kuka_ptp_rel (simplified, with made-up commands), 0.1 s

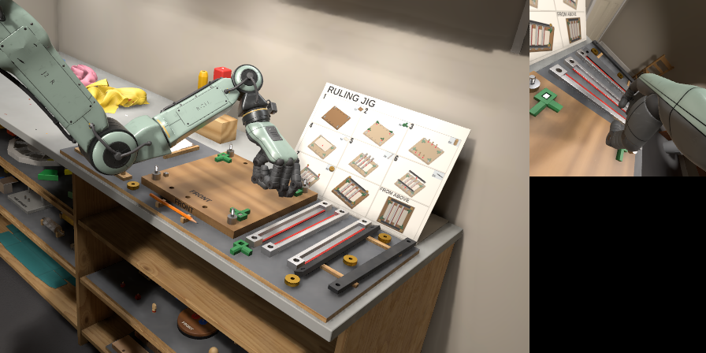R joints 15 29 87 -43 -108 59, 597 -272 844, -14 -3 -99, -5 -100 4, 18, tips 22 30 128, 23 83 130, 8 53 89, -13 49 79. Torso joints 577. Base. Camera -309 -937 1406, 72 55 -42, 64 -76 12

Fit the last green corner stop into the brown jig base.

PTP_REL {A1 1.37, A2 -2.94, A3 5.22, A4 0.15, A5 -0.05, A6 -2.00}
GRIP(18.6)
